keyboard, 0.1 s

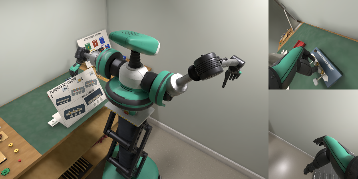R 621 674 957, 0 100 0, 60 0 80, 96, tips 15 -12 123, 21 106 124, 4 106 125, -13 107 122, -28 104 102. L -523 1034 1469, 0 100 -1, 76 1 65, 7, tips 15 -31 124, 16 -64 126, 6 -42 69, -10 -40 61, -21 -39 56. Base. Camera 1092, 3 62 78, 100 -5 0

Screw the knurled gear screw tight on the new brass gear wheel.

L> middle 0 0 1 little 0 0 1
